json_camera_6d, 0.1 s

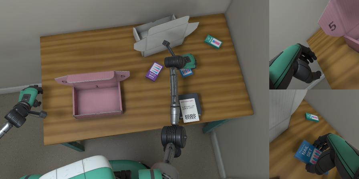R 252 -132 1357, -4 24 97, 91 -40 13, 53, tips 15 12 124, 21 80 126, 4 79 125, -13 80 122, -28 77 109. L -454 39 1240, 1 14 99, -3 99 -14, 35, tips 15 -22 125, 21 -72 125, 4 -72 126, -13 -72 122, -27 -74 109. Base. Camera 2111, 0 -31 -95
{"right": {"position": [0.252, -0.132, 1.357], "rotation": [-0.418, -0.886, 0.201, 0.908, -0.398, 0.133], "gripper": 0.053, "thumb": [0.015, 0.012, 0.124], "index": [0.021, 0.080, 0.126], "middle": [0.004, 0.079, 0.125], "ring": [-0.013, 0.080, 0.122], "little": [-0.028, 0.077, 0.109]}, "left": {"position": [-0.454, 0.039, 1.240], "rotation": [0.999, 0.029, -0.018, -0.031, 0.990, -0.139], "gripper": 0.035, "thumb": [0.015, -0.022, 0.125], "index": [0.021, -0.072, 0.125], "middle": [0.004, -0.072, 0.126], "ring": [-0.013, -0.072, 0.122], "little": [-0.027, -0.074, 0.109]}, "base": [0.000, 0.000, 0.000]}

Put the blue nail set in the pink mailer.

{"right": {"position": [0.245, -0.139, 1.317], "rotation": [-0.454, -0.868, 0.200, 0.890, -0.432, 0.146], "gripper": 0.038, "thumb": [0.015, 0.022, 0.124], "index": [0.021, 0.073, 0.125], "middle": [0.004, 0.075, 0.125], "ring": [-0.013, 0.079, 0.122], "little": [-0.028, 0.076, 0.109]}, "left": {"position": [-0.454, 0.039, 1.240], "rotation": [0.999, 0.029, -0.018, -0.031, 0.990, -0.139], "gripper": 0.035, "thumb": [0.015, -0.022, 0.125], "index": [0.021, -0.072, 0.125], "middle": [0.004, -0.072, 0.126], "ring": [-0.013, -0.071, 0.121], "little": [-0.027, -0.074, 0.109]}, "base": [0.000, 0.000, 0.000]}
